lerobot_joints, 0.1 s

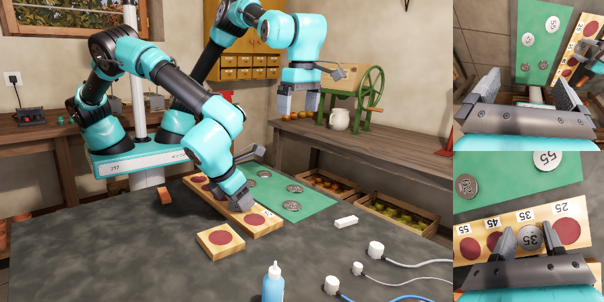R joints -16 62 66 14 51 98, 749 26 878, -1 52 -86, 100 0 -1, 49. L joints -11 40 72 -21 73 18, 721 230 1085, 0 0 -100, 0 -100 0, 94. Camera 1236 -327 1221, -79 51 -34, 53 85 1
{"right_j1.pos": -16.2, "right_j2.pos": 61.6, "right_j3.pos": 65.6, "right_j4.pos": 13.9, "right_j5.pos": 50.8, "right_j6.pos": 97.9, "right_grip.pos": 52, "left_j1.pos": -11.2, "left_j2.pos": 40.1, "left_j3.pos": 71.6, "left_j4.pos": -20.5, "left_j5.pos": 73.4, "left_j6.pos": 18.0, "left_grip.pos": 100}

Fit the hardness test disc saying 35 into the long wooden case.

{"right_j1.pos": -16.5, "right_j2.pos": 61.7, "right_j3.pos": 65.7, "right_j4.pos": 12.7, "right_j5.pos": 50.7, "right_j6.pos": 98.8, "right_grip.pos": 40, "left_j1.pos": -11.2, "left_j2.pos": 40.1, "left_j3.pos": 71.6, "left_j4.pos": -20.5, "left_j5.pos": 73.4, "left_j6.pos": 18.0, "left_grip.pos": 100}
